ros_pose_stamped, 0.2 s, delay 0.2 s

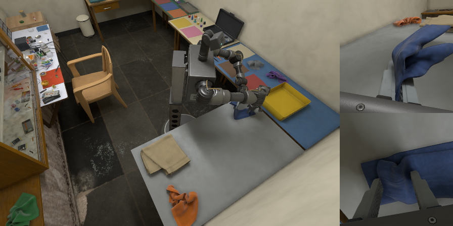R 586 -43 783, 0 0 -100, -92 -39 0, 44. L 398 -102 900, -40 -90 -14, -84 43 -34, 5. Base. Camera -115 -977 2038, -3 56 -83, 100 7 1
right_pose: {position: {x: 0.5861, y: -0.0434, z: 0.7828}, orientation: {x: -0.835, y: 0.551, z: 0.000, w: 0.000}}
right_gripper: {position: 0.0444}
left_pose: {position: {x: 0.3981, y: -0.1022, z: 0.9000}, orientation: {x: 0.294, y: -0.696, z: 0.447, w: 0.479}}
left_gripper: {position: 0.0052}
base: {forward: 0.0000, left: 0.0000, turn_left: 0.000}

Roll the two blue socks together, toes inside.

right_pose: {position: {x: 0.5865, y: -0.0434, z: 0.7772}, orientation: {x: -0.835, y: 0.551, z: 0.000, w: 0.000}}
left_pose: {position: {x: 0.3980, y: -0.1023, z: 0.9000}, orientation: {x: 0.295, y: -0.695, z: 0.447, w: 0.479}}
left_gripper: {position: 0.0051}
